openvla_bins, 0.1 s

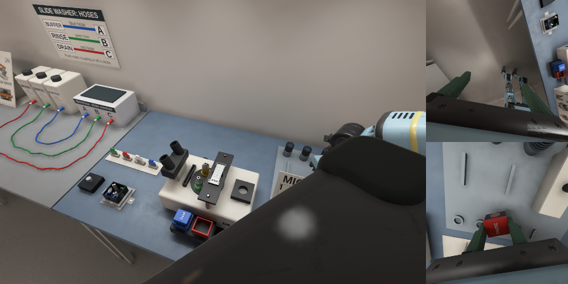R 372 141 683, 0 72 69, 100 -7 7, 43. L -445 168 183, 0 72 70, 85 -37 38, 110. Base. Head -32 44. Camera 654, 0 -72 -69

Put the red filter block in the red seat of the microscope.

116 119 122 128 112 113 78 128 128 128 128 128 128 255 128 128 128 128 128
